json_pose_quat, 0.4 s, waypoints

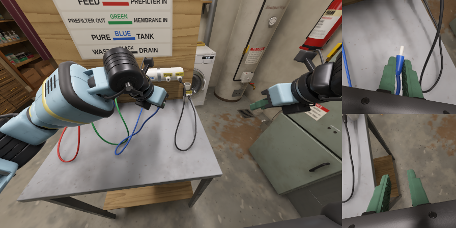R 470 -334 203, 57 0 -82, 0 -100 0, 28. L 559 -8 171, 47 -34 -82, -58 -81 0, 11. Base. Head -7 43. Camera 214 -10 442, 73 -9 -68, -12 -99 0
{"right": {"position": [0.470, -0.334, 0.203], "rotation": [0.001, -0.954, 0.002, -0.299], "gripper": 0.028}, "left": {"position": [0.559, -0.008, 0.171], "rotation": [0.092, 0.908, -0.293, 0.287], "gripper": 0.011}, "base": [0.000, 0.000, 0.000], "head": [-0.119, 0.752]}

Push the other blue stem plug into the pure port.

{"left": {"position": [0.620, -0.041, 0.194], "rotation": [0.025, 0.950, -0.078, 0.302], "gripper": 0.000}, "head": [-0.117, 0.752]}
